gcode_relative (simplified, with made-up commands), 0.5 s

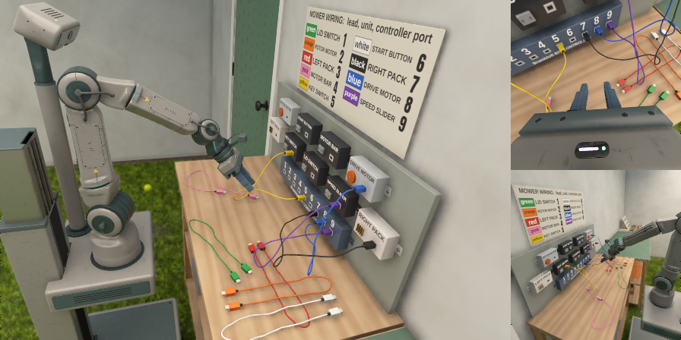R 491 -28 997, 61 -27 -74, -39 -92 1, 30. Base. Camera 197 -908 1562, 29 83 -48, 95 -29 7

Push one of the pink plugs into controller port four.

G91 G1 X12.2 Y127.1 Z-36.7 A-0.1 B0.4 C-5.3 S29.9
